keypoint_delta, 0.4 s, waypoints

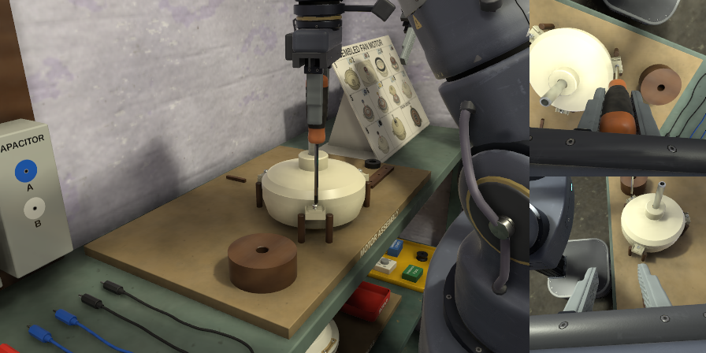R 288 128 913, -40 71 -58, -83 -1 56, 46. L 73 171 685, 0 100 0, -32 0 -95, 29. Base. Camera 405, -1 37 93, 100 3 0

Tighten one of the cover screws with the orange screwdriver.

R500500500500501500500500500 L501498503525500528473499470
